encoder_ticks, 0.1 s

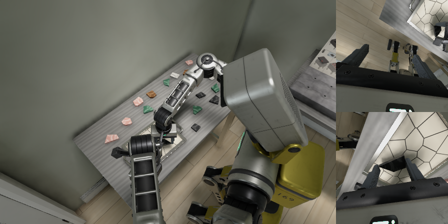R joints 92 15 -106 96 91 -75 -40, 406 -11 868, -1 0 -100, 86 51 -1, 64. L joints -28 131 46 121 -54 81 -126, 340 218 1081, 0 0 -100, 0 -100 0, 110. Torso joints 395. Base. Camera 179 394 1766, 26 -51 -82, -89 -46 0
3095,2219,843,3140,3081,1197,1589,64,1735,3534,2572,3428,1433,2968,611,110,395,0,0,2048

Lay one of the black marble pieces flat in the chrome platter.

3073,2121,858,3056,3076,1188,1432,54,1735,3534,2572,3428,1433,2968,611,110,396,0,0,2048
